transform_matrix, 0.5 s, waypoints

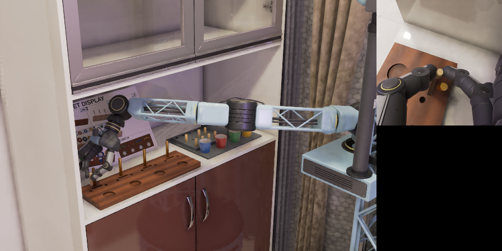R 619 901 84, -19 65 -74, 94 34 6, 6, tips 0 -15 176, 30 103 173, 0 14 178, -30 94 177. Camera -949 1700 970, 72 -58 -37, -63 -77 -1
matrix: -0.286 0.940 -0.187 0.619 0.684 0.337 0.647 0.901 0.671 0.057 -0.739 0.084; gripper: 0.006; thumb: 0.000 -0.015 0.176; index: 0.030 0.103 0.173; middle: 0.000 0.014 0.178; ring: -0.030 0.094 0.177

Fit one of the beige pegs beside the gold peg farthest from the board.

matrix: -0.291 0.939 -0.182 0.609 0.688 0.338 0.642 0.909 0.665 0.061 -0.745 0.079; gripper: 0.000; thumb: 0.000 -0.006 0.172; index: 0.030 0.108 0.170; middle: 0.000 -0.001 0.171
